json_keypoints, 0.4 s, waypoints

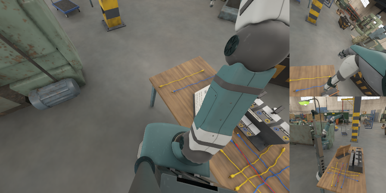R 684 16 1573, 0 0 -100, 100 0 0, 96, tips 15 -12 123, 21 106 124, 4 106 125. Base. Head 12 63. Camera 3 186 1811, 44 9 -89, 20 -98 0
{"arm": {"points": [684.0, 16.4, 1693.5, 625.9, 16.4, 1573.5, 741.9, 16.5, 1573.5], "thumb": [15.0, -12.0, 123.1], "index": [21.2, 105.6, 124.3], "middle": [4.0, 106.3, 125.3]}, "base": [0.0, 0.0, 0.000], "head": [0.206, 1.101]}

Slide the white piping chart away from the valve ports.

{"arm": {"points": [683.2, 16.3, 1693.8, 625.2, 16.4, 1573.8, 741.2, 16.5, 1573.8]}, "base": [73.9, 0.1, 0.001]}
